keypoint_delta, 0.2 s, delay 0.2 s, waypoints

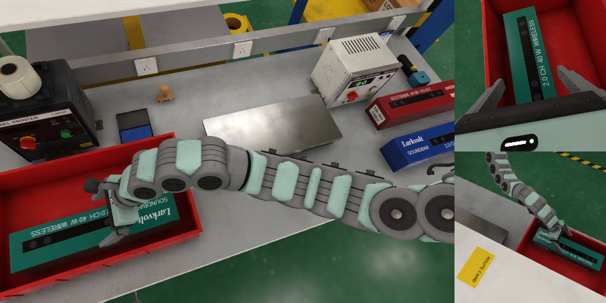R -240 728 148, -55 82 -19, -33 -1 94, 110. Base. Camera 867, 10 90 43, 99 -11 0

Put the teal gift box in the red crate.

R514462506502499495499501504 B500500500
